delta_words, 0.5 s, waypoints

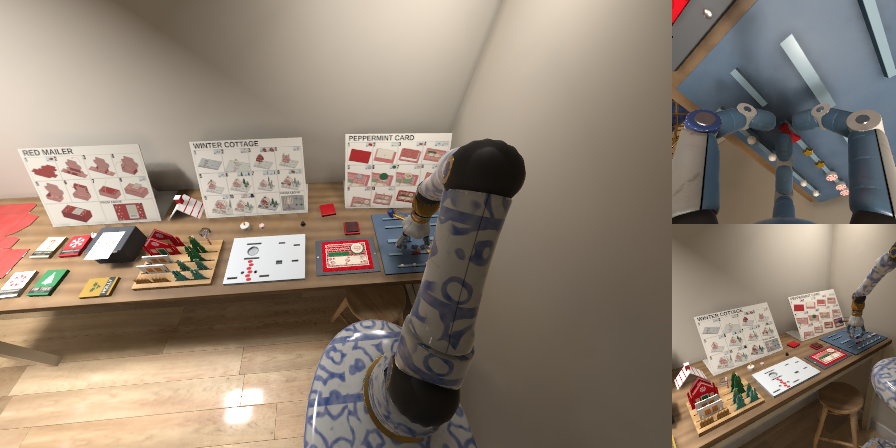R 258 681 487, -1 100 0, 89 1 46, 19, tips 0 -18 133, 15 9 133, -15 9 133. Base. Head -5 49. Camera 726, 0 76 65, 100 0 0

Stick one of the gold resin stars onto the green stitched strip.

R right 112 down 9 near 5 cw 4 open 1t500499500i500501500m500500500 B500500500
